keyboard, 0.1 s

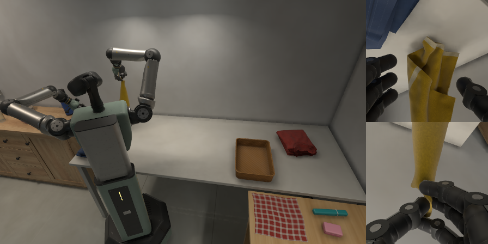R -525 649 1547, -14 84 52, -97 0 -25, 0, tips 0 -6 144, 23 1 143, 0 11 149, -23 -8 141. L -828 872 1427, 59 79 19, -31 0 95, 69, tips 0 44 145, 23 -42 147, 0 -43 147, -23 -42 146. Base. Camera 1108, -4 58 81, 100 7 0

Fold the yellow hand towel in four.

R> d1 r8 s1 L> a3 s2 i1 e1
